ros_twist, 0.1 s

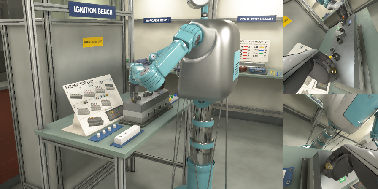R 371 -187 153, 0 -1 -100, -74 67 0, 18, tips 15 27 124, 24 59 126, 6 61 125. L 373 182 154, -1 2 -100, -69 72 1, 19, tips 16 -30 124, 24 -63 125, 6 -64 125. Base. Camera -383 1492 572, 46 -85 -25, -88 -47 0

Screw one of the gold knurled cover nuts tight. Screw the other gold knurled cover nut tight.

right_twist: {linear: {x: 0.003, y: 0.002, z: -0.001}, angular: {x: -0.01, y: -0.02, z: -1.93}}
right_gripper: {position: 0.004}
right_thumb: {thumb_x: 0.000, thumb_y: -0.009, thumb_z: 0.000}
right_index: {index_x: 0.000, index_y: 0.000, index_z: 0.000}
right_middle: {middle_x: 0.000, middle_y: 0.000, middle_z: 0.000}
left_twist: {linear: {x: 0.002, y: 0.007, z: 0.001}, angular: {x: 0.00, y: 0.00, z: -1.92}}
left_gripper: {position: 0.004}
left_thumb: {thumb_x: 0.000, thumb_y: 0.000, thumb_z: 0.000}
left_index: {index_x: 0.000, index_y: 0.000, index_z: 0.000}
left_middle: {middle_x: 0.000, middle_y: 0.000, middle_z: 0.000}
cmd_vel: {linear: {x: 0.000, y: 0.000}, angular: {z: 0.00}}
